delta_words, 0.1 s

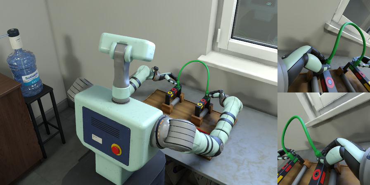R 359 944 1298, -77 35 53, 59 8 80, 9, tips 15 29 104, 13 50 105, 3 50 105. L 196 942 1417, 73 37 -57, -58 -9 -81, 11, tips 15 -28 104, 13 -51 105, 2 -51 104. Base. Camera 1092, -2 58 82, 100 3 0

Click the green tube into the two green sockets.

R left 2 up 4 near 1 tipaway 0 close 9t502528486i503481491m501491495 L left 2 up 2 near 1 tipaway 0 close 11t501472486i504520492m501509497 B500500500
